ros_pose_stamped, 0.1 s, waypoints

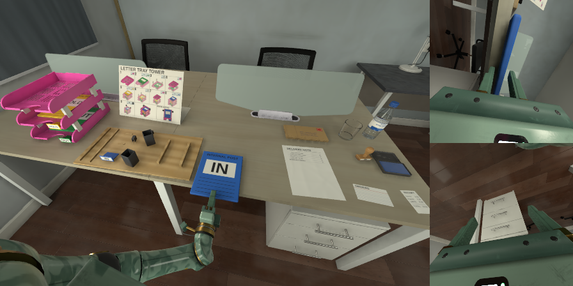R 169 -326 725, 41 0 -91, -2 100 -1, 110. L 469 156 756, 99 14 0, 0 0 100, 30. Base. Head 20 44. Camera 134 28 1405, 68 25 -69, 34 -94 0
right_pose: {position: {x: 0.1693, y: -0.3264, z: 0.7248}, orientation: {x: -0.008, y: 0.977, z: -0.001, w: 0.211}}
right_gripper: {position: 0.1100}
left_pose: {position: {x: 0.4693, y: 0.1564, z: 0.7560}, orientation: {x: 0.464, y: 0.535, z: 0.535, w: 0.461}}
left_gripper: {position: 0.0302}
base: {forward: 0.0000, left: 0.0000, turn_left: 0.000}
head: {pan: 0.349, tilt: 0.767}

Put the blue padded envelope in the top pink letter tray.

left_pose: {position: {x: 0.4693, y: 0.1567, z: 0.7562}, orientation: {x: 0.463, y: 0.538, z: 0.535, w: 0.458}}
left_gripper: {position: 0.0092}
base: {forward: -0.0003, left: -0.0001, turn_left: 0.000}
head: {pan: 0.339, tilt: 0.781}
